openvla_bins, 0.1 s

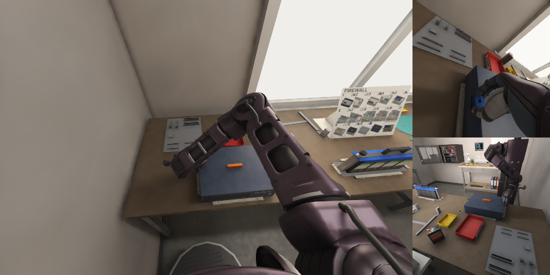R -45 140 644, 0 67 74, 43 -67 61, 18, tips 12 24 104, 20 55 105, 6 55 105, -8 34 49, -18 34 44. Base. Head -12 48. Camera 673, 0 -67 -74

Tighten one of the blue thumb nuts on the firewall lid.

128 128 128 128 156 158 10 128 128 128 128 128 128 128 128 128 128 128 128 128 128 128 128 128 128 128 128
